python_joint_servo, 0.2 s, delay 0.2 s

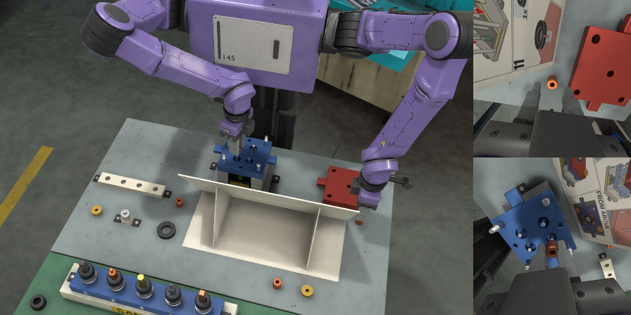R joints 115 9 59 134 -72 -63 61, 242 -12 967, 0 0 -100, 96 -28 0, 21. L joints 137 35 -13 131 -95 -18 -21, 310 354 882, 0 0 -100, -100 2 0, 38. Torso joints 847. Base. Camera 1104 201 1975, -62 -15 -77, -24 97 0
right.servo_j([2.012, 0.152, 1.025, 2.334, -1.255, -1.100, 1.063])
right.gripper.move(0.021)
left.servo_j([2.399, 0.617, -0.228, 2.292, -1.664, -0.313, -0.363])
left.gripper.move(0.038)
torso.move(0.847)
base.move(0.000, 0.000, 0.000)

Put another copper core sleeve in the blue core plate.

right.servo_j([2.004, 0.147, 1.017, 2.329, -1.268, -1.094, 1.065])
right.gripper.move(0.000)
left.servo_j([2.373, 0.636, -0.217, 2.276, -1.702, -0.322, -0.333])
